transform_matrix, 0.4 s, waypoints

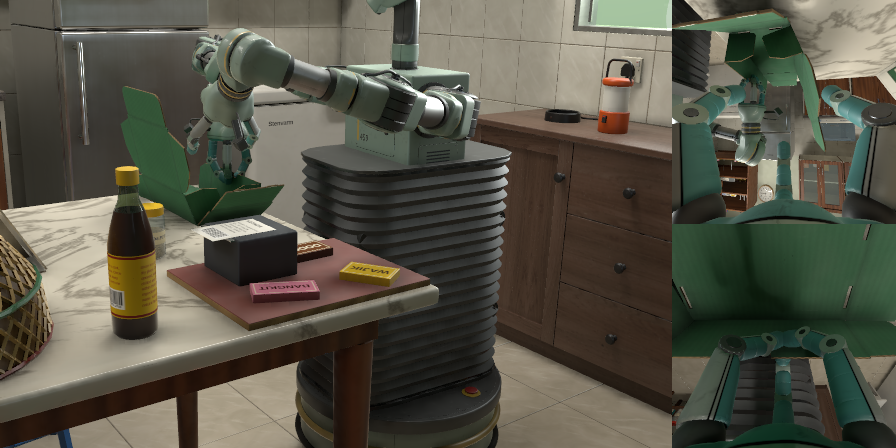R 472 -29 54, 1 1 -100, -46 -89 -1, 0, tips 0 -6 142, 6 1 141, -9 4 141. L 603 203 202, -8 -76 -64, 90 22 -38, 92, tips 0 54 147, 47 -27 146, -47 -27 147. Base. Camera 1194 1570 453, -51 -81 -27, -85 53 2
right matrix: 0.888 -0.459 0.009 0.472 -0.459 -0.888 0.010 -0.029 0.003 -0.014 -1.000 0.054; gripper: 0.000; thumb: 0.000 -0.006 0.142; index: 0.006 0.001 0.141; middle: -0.009 0.004 0.141
left matrix: -0.435 0.896 -0.085 0.603 0.607 0.223 -0.763 0.203 -0.665 -0.384 -0.641 0.202; gripper: 0.092; thumb: 0.000 0.054 0.147; index: 0.047 -0.027 0.146; middle: -0.047 -0.027 0.147
base: 0.000 0.000 0.000

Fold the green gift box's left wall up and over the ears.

right matrix: 0.889 -0.459 0.001 0.472 -0.459 -0.889 0.001 -0.031 0.000 -0.002 -1.000 0.043; gripper: 0.011; thumb: 0.000 0.009 0.132; index: -0.014 -0.008 0.126; middle: 0.013 -0.007 0.127
left matrix: -0.439 0.895 -0.082 0.609 0.606 0.228 -0.762 0.191 -0.663 -0.384 -0.642 0.194; index: 0.046 -0.027 0.146; middle: -0.046 -0.028 0.147
base: 0.000 0.000 -0.001
